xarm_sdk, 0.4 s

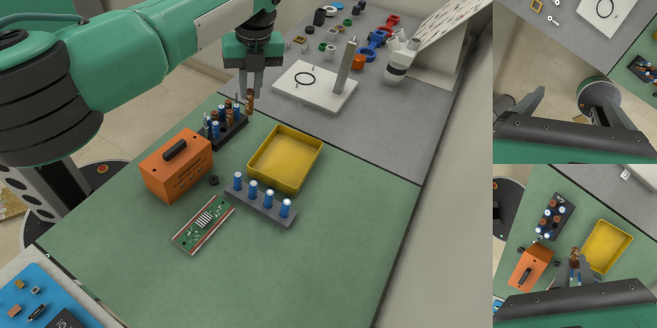R 604 19 183, -1 0 -100, 95 32 -1, 17. L 479 403 305, 0 0 -100, 0 -100 0, 110. Camera 686 -494 582, -10 62 -78, 98 19 3
right.set_servo_cartesian([603.6, 18.6, 182.9, -179.4, 0.0, 108.8])
right.set_gripper_position(129)
left.set_servo_cartesian([479.1, 403.0, 304.6, 179.8, 0.1, 0.0])
left.set_gripper_position(850)

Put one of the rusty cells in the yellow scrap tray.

right.set_servo_cartesian([685.0, -20.7, 157.3, -179.7, 0.2, 108.7])
right.set_gripper_position(62)
left.set_servo_cartesian([479.0, 403.2, 304.5, 179.8, 0.1, 0.0])
